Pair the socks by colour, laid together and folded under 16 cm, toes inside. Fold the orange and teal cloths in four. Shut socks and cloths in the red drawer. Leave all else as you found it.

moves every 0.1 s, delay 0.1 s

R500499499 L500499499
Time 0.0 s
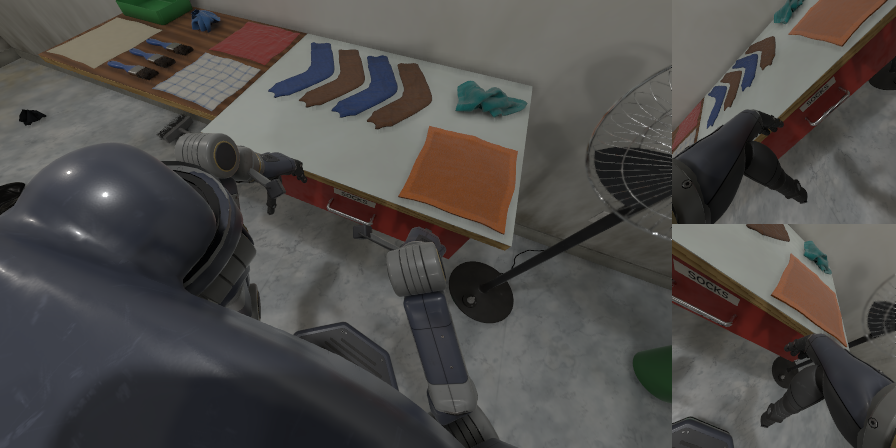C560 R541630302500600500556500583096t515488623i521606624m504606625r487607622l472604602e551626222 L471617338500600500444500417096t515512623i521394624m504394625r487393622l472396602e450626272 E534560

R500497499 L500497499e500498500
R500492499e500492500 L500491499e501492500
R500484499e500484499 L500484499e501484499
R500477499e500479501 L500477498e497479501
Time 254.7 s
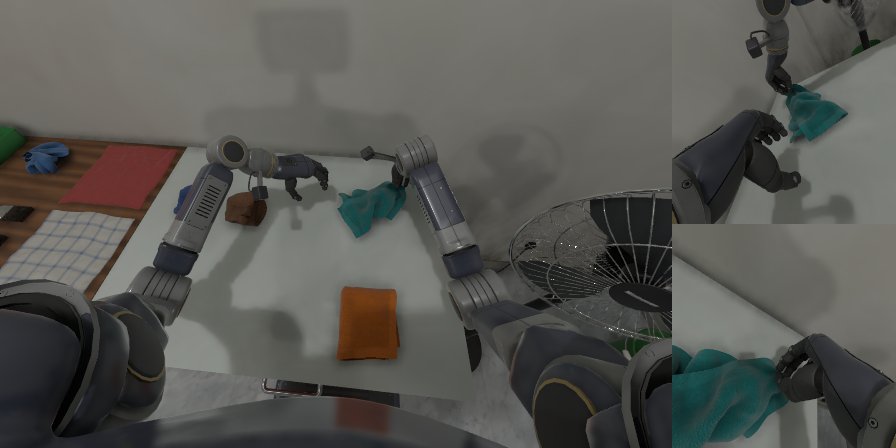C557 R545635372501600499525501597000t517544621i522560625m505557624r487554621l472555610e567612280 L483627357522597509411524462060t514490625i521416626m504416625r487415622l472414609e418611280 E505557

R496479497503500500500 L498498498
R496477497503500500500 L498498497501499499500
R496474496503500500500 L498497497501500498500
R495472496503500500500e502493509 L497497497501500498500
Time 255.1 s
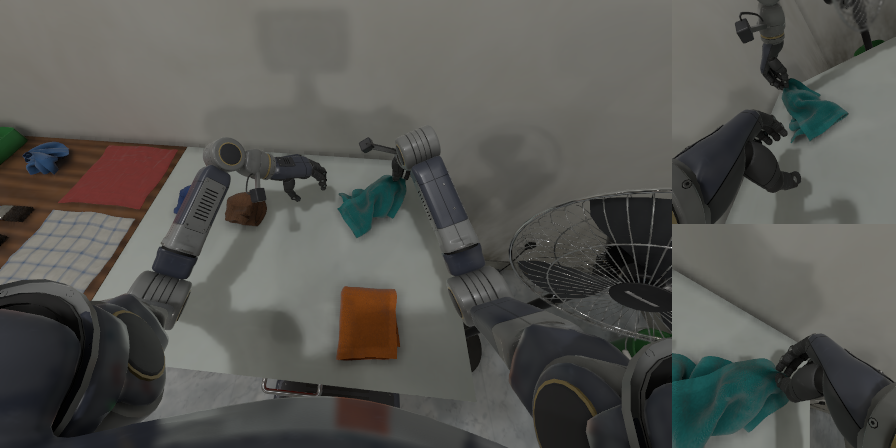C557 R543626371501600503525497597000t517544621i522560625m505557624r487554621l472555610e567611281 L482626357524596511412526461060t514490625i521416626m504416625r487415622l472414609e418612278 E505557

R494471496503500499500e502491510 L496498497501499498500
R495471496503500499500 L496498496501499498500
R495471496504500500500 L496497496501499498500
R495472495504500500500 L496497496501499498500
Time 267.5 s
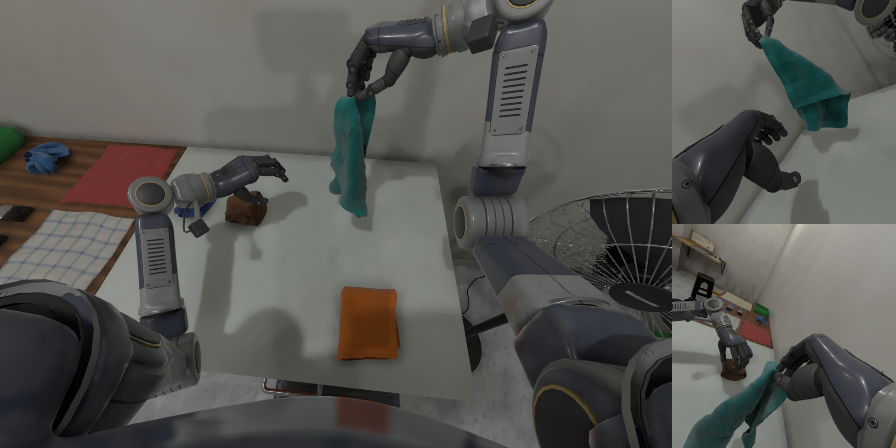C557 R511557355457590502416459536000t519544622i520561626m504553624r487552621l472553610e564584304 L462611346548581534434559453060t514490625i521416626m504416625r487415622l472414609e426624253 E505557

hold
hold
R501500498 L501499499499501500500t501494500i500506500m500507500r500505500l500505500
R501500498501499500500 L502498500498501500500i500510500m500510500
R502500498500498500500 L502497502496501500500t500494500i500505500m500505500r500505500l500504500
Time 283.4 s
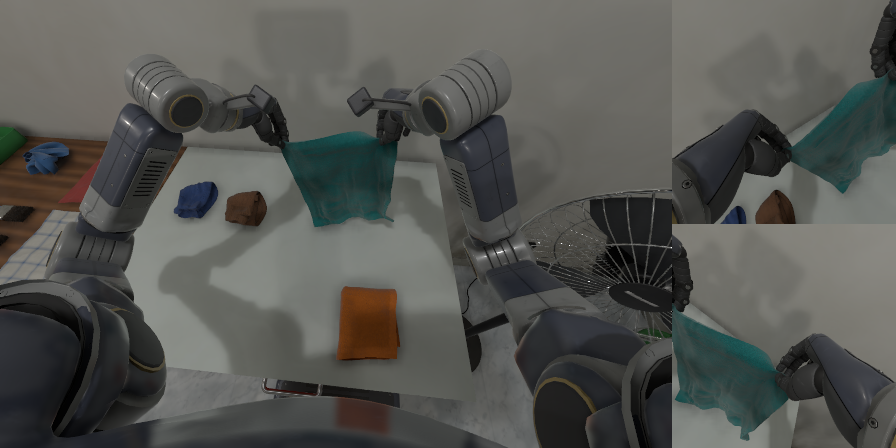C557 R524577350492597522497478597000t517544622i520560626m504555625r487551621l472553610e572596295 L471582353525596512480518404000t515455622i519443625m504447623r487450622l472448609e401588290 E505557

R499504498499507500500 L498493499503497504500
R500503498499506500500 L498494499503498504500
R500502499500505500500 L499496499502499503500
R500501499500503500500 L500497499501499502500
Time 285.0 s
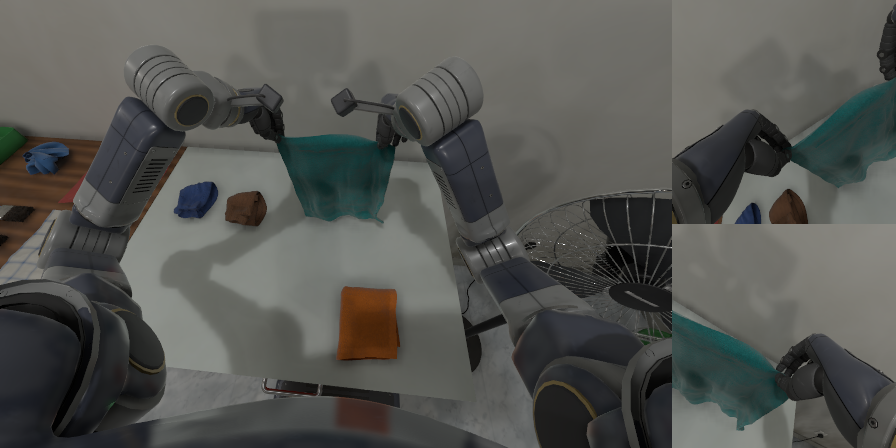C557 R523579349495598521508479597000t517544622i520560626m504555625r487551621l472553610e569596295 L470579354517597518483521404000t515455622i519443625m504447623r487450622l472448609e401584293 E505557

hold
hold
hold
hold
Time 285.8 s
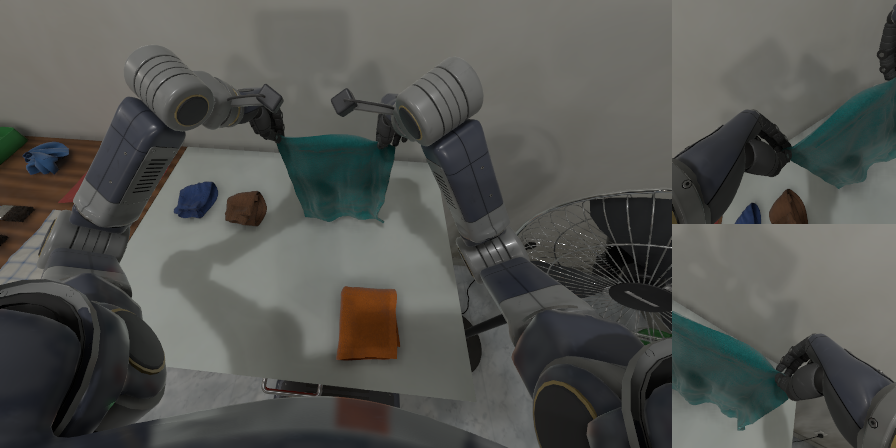C557 R523579349495598521508479597000t517544622i520560626m504555625r487551621l472553610e569596295 L470579354517597518483521404000t515455622i519443625m504447623r487450622l472448609e401584293 E505557

R501500503500501500500 L501498503
R502500506500502500500 L502497506
R502499510501503501500 L503496509
R503499513501504501500e502496503 L503496513501501500500
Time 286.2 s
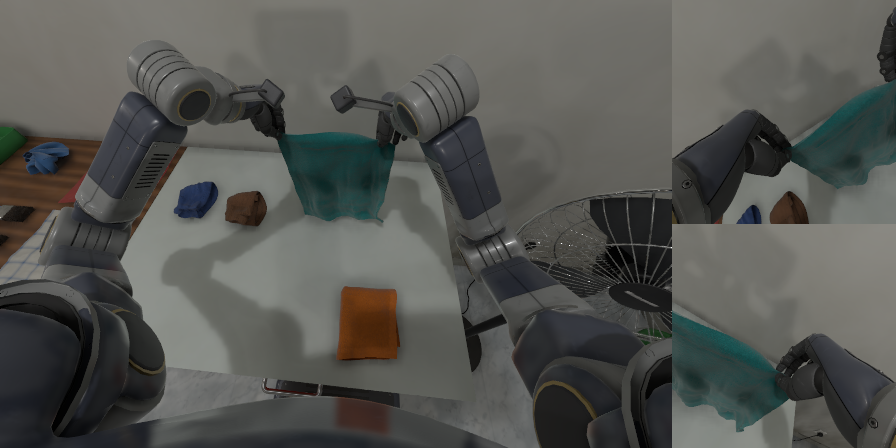C557 R524580352495598521510479597000t517544622i520560626m504555625r487551621l472553610e569596296 L470579356517597518483521404000t515455622i519443625m504447623r487450622l472448609e401583294 E505557

R503500515501504501500 L504496515
R504500517501504501500 L504495517e504491508
R504500519501505501500 L505494519501501500500
R503500519501505501500 L505494519
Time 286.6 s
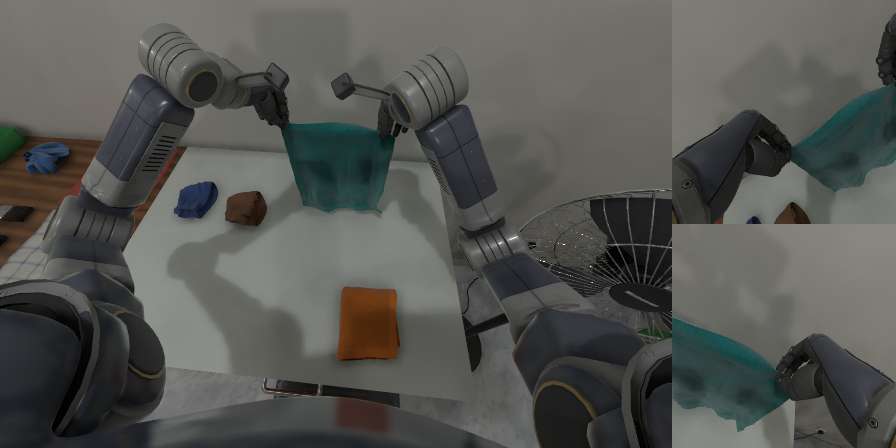C557 R525580359495597523517478596000t517544622i520560626m504555625r487551621l472553610e569594297 L472577364517597518482521404000t515455622i519443625m504447623r487450622l472448609e403581297 E505557

R503500519501505501500 L504494520501501499500
R503500520501505501500 L504494520
R503501519501505501500 L505495519501501500500
R504500518502504501500 L504495517
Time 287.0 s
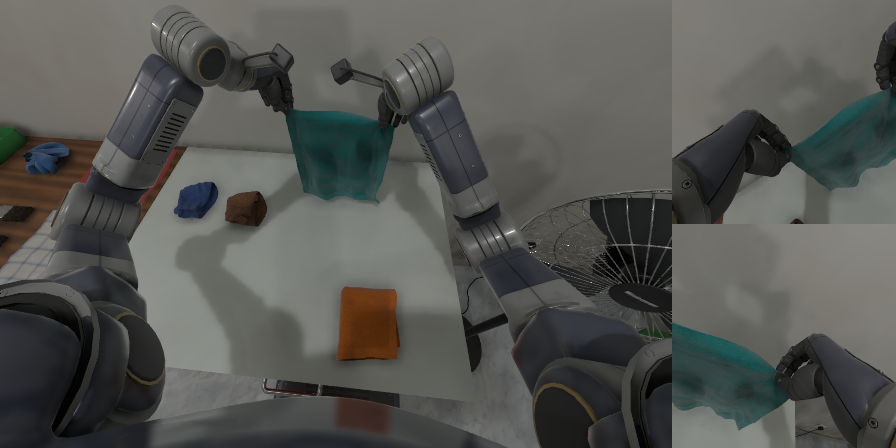C557 R526580369495597524524478595000t517544622i520560626m504555625r487551621l472553610e568592298 L473575373518597518480522404000t515455622i519443625m504447623r487450622l472448609e406578301 E505557

R504500516502504501500 L504494516501501500500
R503501513501504500500 L503495513501501500500
R502501510501503500500 L503496510502501500500
R501501507501502500500 L502497507e502496503
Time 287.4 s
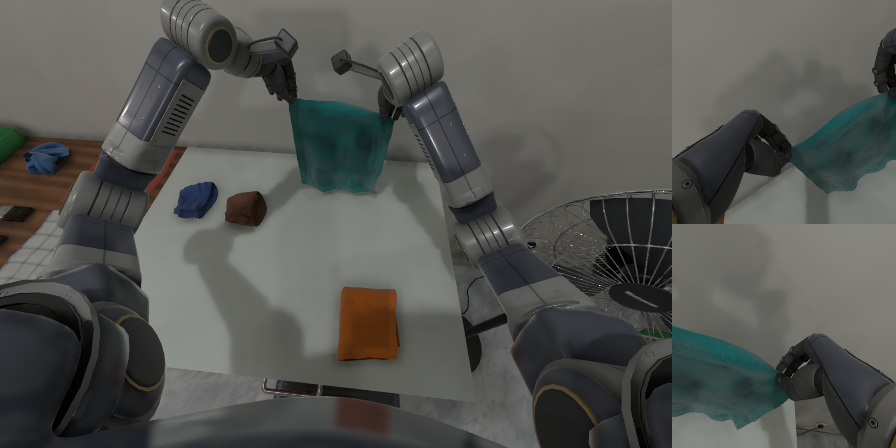C557 R527581376496597525530477593000t517544622i520560626m504556625r487551621l472553610e566590300 L475573380518596519479523405000t515455622i519443625m504447623r487450622l472448609e409575304 E505557

R501500504 L501498504e500496502
R501501501501501500500 L501500501501500499500
R501502498502501500500 L501501499
R501503497 L500503497502500500500
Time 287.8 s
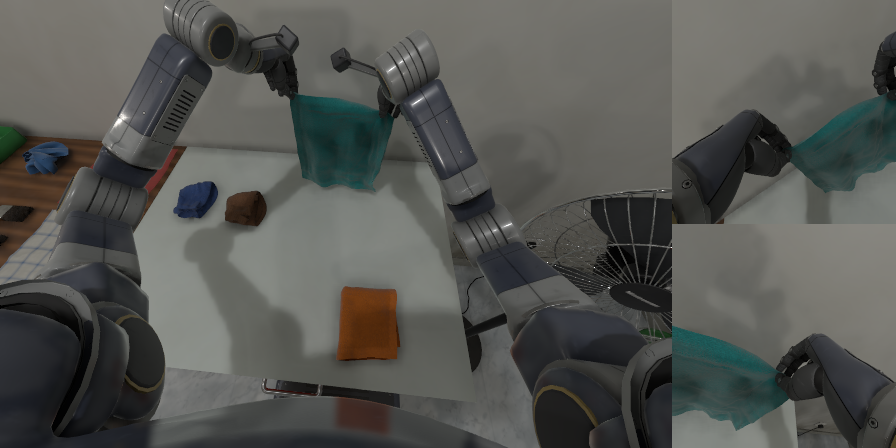C557 R527581378496596527531476592000t517544622i520560626m504556625r487551621l472553610e566590300 L475573382519596520478524405000t515455622i519443625m504447623r487450622l472448609e409574305 E505557

R501504497501500500500 L500504496502500500500
R500506495502500499500 L500505494
R500506492 L500506492502500499500
R500507489502500500500 L500507489
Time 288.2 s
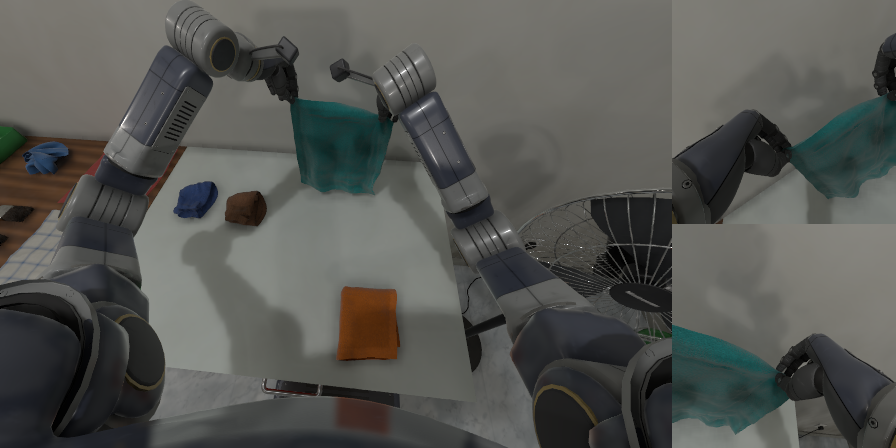C557 R527584376497596529531473591000t517544622i520560626m504556625r487551621l472553610e566592298 L475575380519595523479527406000t515455622i519443625m504447623r487450622l472448609e409576303 E505557

R499508486502500500500e506509492 L499508485502500500500
R499509484502500499500 L498509483502500500500
R500508484502500499500 L499508483502500500500
R499505489 L500505489501500500500
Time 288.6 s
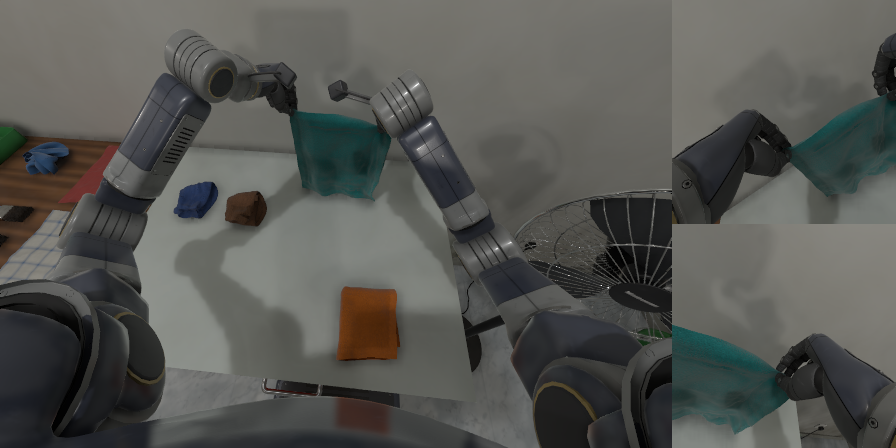C557 R527588371498595532531470590000t517544622i520560626m504556625r487551621l472553610e568597295 L474579375520595526479530407000t515455622i519443625m504447623r487450622l472448609e406582299 E505557

hold
R501500499
hold
hold
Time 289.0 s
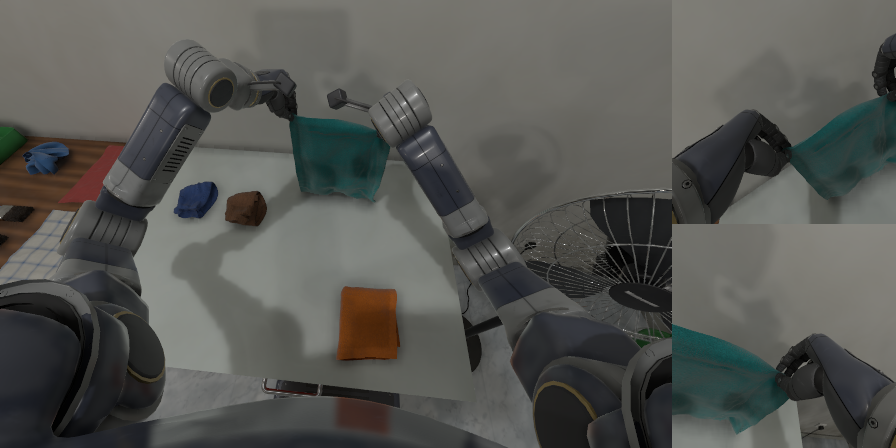C557 R527589369498595532531470590000t517544622i520560626m504556625r487551621l472553610e568599293 L475580373520594526479530407000t515455622i519443625m504447623r487450622l472448609e406584297 E505557

L500498498
hold
L499498498
hold
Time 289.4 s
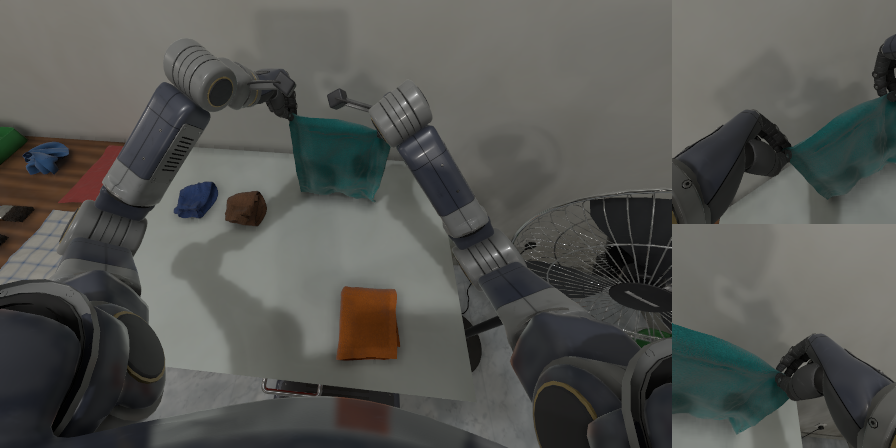C557 R527588369498595532531470590000t517544622i520560626m504556625r487551621l472553610e568599293 L474580373520594526479530407000t515455622i519443625m504447623r487450622l472448609e406584297 E505557

hold
hold
hold
R500504492 L500504491
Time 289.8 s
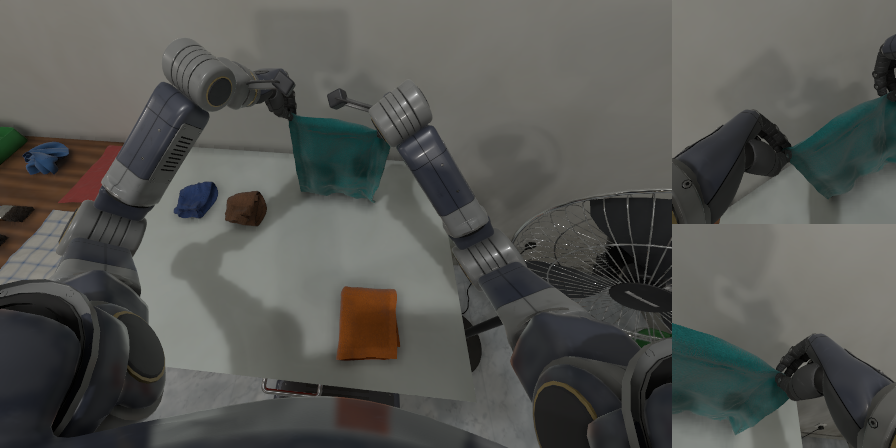C557 R527588369498595532531470590000t517544622i520560626m504556625r487551621l472553610e568599293 L474580373520594526479530407000t515455622i519443625m504447623r487450622l472448609e406584297 E505557

R500508485501500500500 L500509485501500500500
R500511483 L499511482
R499512484 L499511482
R499513484 L499513483e495511487
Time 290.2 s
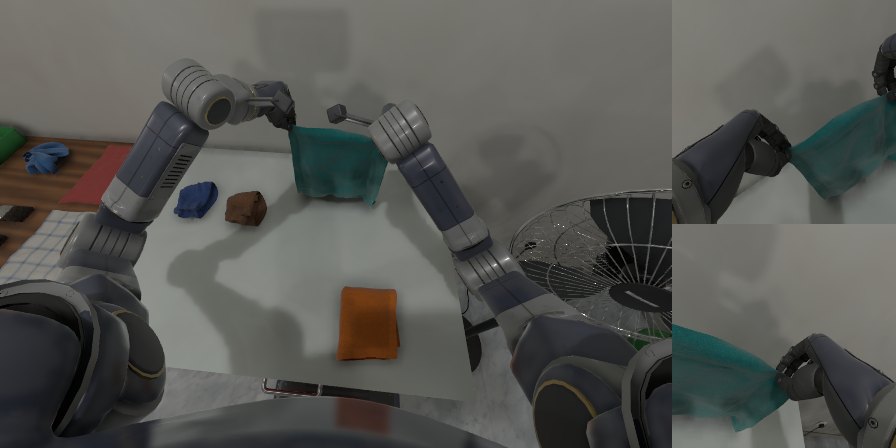C557 R527592364498594533531469590000t517544622i520560626m504556625r487551621l472553610e569603290 L474584367520594527479531407000t515455622i519443625m504447623r487450622l472448609e404588294 E505557

R499514484 L499514483
R499515484 L499514483
R499515483 L499514483
R499515483 L500515482
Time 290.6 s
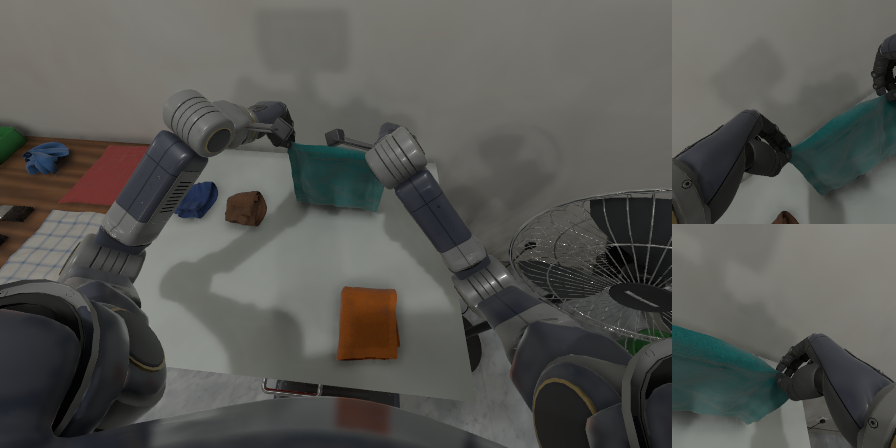C557 R526599357498594533531469590000t517544622i520560626m504556625r487551621l472553610e569608284 L473590360520594527479531407000t515455622i519443625m504447623r487450622l472448609e403594287 E505557

R499515483 L499515482
R499515484 L499515483
R500515484 L499515484
R500515484499500500500 L499515484499500500500e500512482
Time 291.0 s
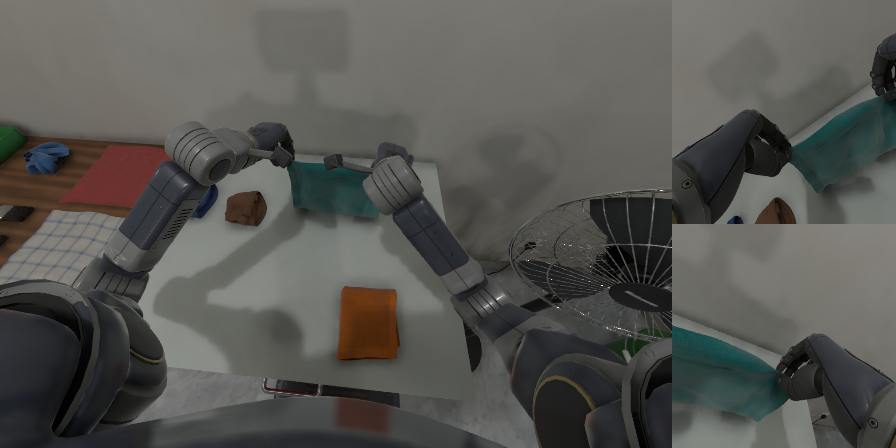C557 R525606351498594533531469590000t517544622i520560626m504556625r487551621l472553610e569614277 L473597353520594527479531407000t515455622i519443625m504447623r487450622l472448609e403601279 E505557

R499516484e502509484 L499515484e500511482
R499516483498500500500 L499516483498500501500e501512481
R499517482497500501500 L499517483497500501500e503512481
R499518482497500501500 L499518482497500501500e503511480
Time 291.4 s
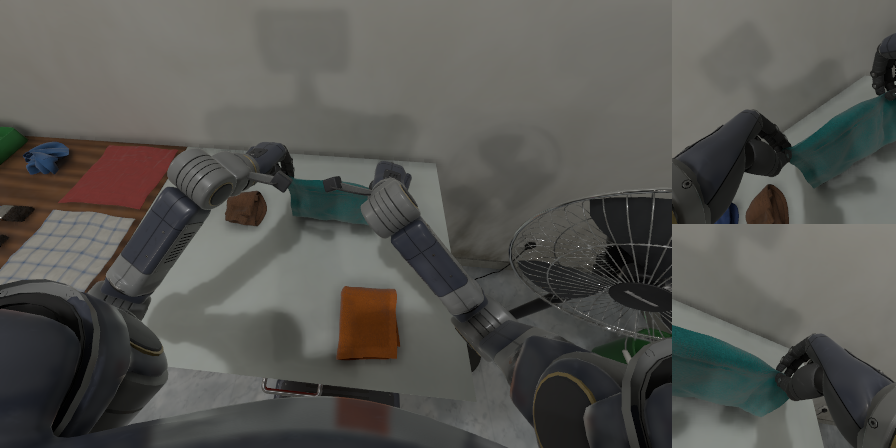C557 R525613344498595531531471591000t517544622i520560626m504556625r487551621l472553610e570619269 L472604346520595525479529407000t515455622i519443625m504447623r487450622l472448609e404606271 E505557

R499518483497500501500 L499518482497500501500
R500517483497500501500 L499517483496500501500
R499517483496500501500 L499516484496500501500
R499516485496500501500 L500515485496500501500
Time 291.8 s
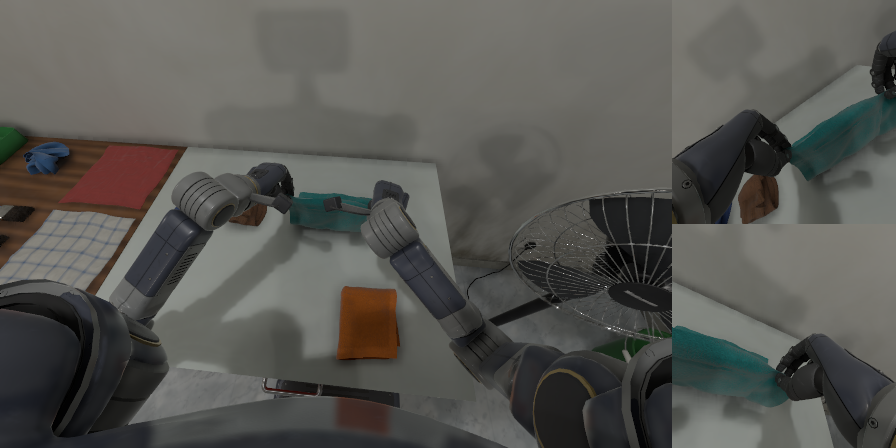C557 R524621336496596527531476592000t517544622i520560626m504556625r487551621l472553610e568623259 L471612339519596520479524405000t515455622i519443625m504447623r487450622l472448609e405611262 E505557

R499514486497500501500 L499514486496500501500
R500512488497500501500 L499512488497500501500
R500509490497500501500 L499509490498500501500
R500506493 L500506493498500501500
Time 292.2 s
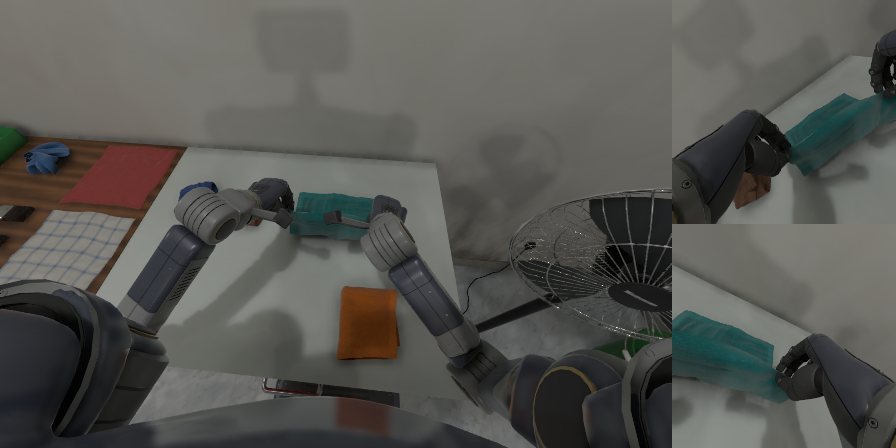C557 R523627331495598521532481593000t517544622i520560626m504556625r487551621l472553610e566626251 L471618334518597515478519404000t515455622i519443625m504447623r487450622l472448609e407614255 E505557

R500504495 L500504496
R501503497
L500500498
hold
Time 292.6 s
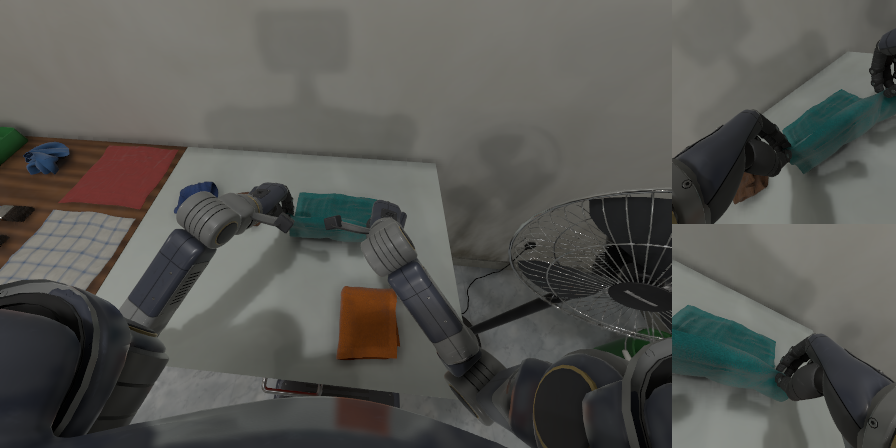C557 R524629330494598521532482593000t517544622i520560626m504556625r487551621l472553610e564626247 L471620332517598514478517404000t515455622i519443625m504447623r487450622l472448609e408615253 E505557

R500499499
hold
hold
L501500500
R500500499 L501501500
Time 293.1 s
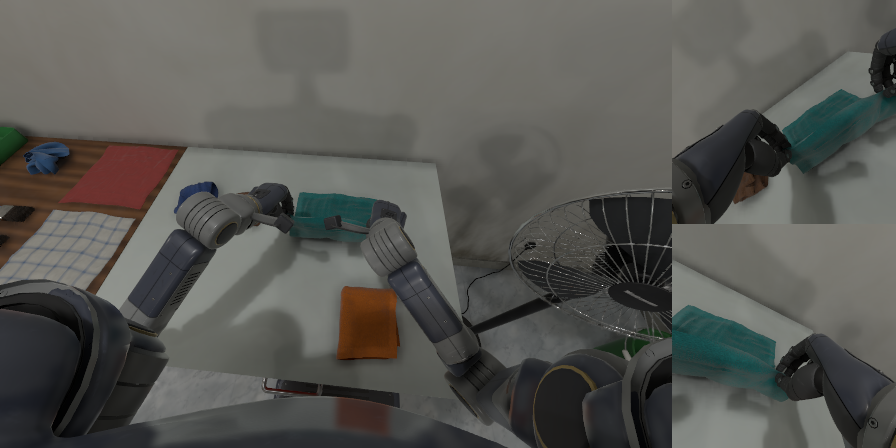C557 R523629330494598521532482593000t517544622i520560626m504556625r487551621l472553610e564626247 L471620332517598514478517404000t515455622i519443625m504447623r487450622l472448609e408615253 E505557

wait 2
L500499499
hold
R501500500499500501500 L500499501
R501500502 L501499503499500500500
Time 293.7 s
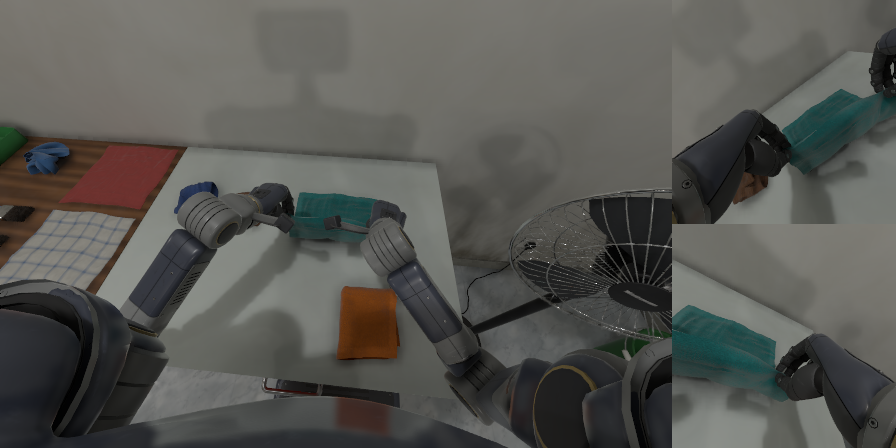C557 R523629330494598521532482593000t517544622i520560626m504556625r487551621l472553610e564626247 L471620333517598514478517404000t515455622i519443625m504447623r487450622l472448609e408615253 E505557

R501499505498501500500 L501499506498500500500
R501499507498502500500 L501499509497500501500
R501499509497501500500 L501499513496500501500
R501499510496501501500 L502499515496500501500
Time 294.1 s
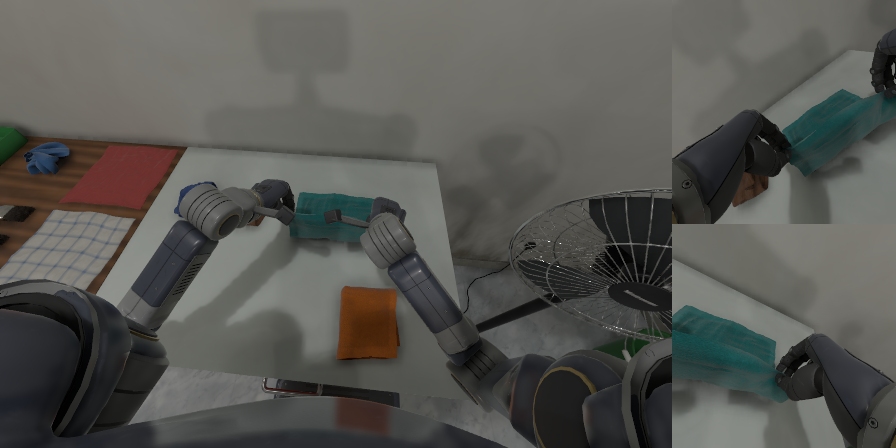C557 R523629332494598518533485593000t516544622i520560626m504556625r487551621l472553610e566625252 L471620335516598511478514403000t515455622i519443625m504447623r487450622l472448609e407614258 E505557

R501499511496502501500 L502499516496500501500
R501499511497502501500 L502498516497500501500
R502499511497501501500 L501499515497500501500
R502500510498501500500 L501500515497500501500e497489520
